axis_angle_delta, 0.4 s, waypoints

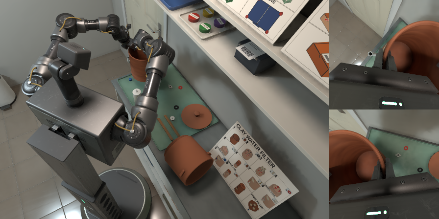R 702 -21 272, 50 -4 -87, -9 -100 0, 10. L 721 168 272, 50 -5 -87, -11 -99 0, 10. Base. Camera -306 -568 1317, 52 26 -81, 45 -89 1

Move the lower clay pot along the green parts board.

right position: -0.3 -0.1 -4.8; rotation: -0.22 -0.32 -0.92 0.8; gripper: 0.0
left position: -0.4 0.2 -4.7; rotation: 0.40 0.41 0.82 0.5; gripper: 0.0
base: 0.0 0.0 0.0
